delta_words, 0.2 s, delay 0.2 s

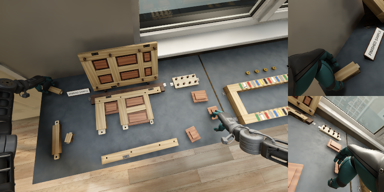R 399 703 113, 0 100 0, 0 0 100, 55, tips 15 12 125, 24 82 126, 7 82 125, -10 40 66. L -626 737 346, -1 100 0, -33 0 -94, 47, tips 15 -16 125, 24 -78 125, 6 -78 125, -10 -40 66. Base. Head 0 69. Camera 786, 0 93 36, 100 0 0

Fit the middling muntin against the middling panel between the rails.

R right 0 open 1t500500500i500501500m500500500r500500500 L right 20 down 13 near 6 tipaway 1t500500500i500500501m500500500r500500500 E500500
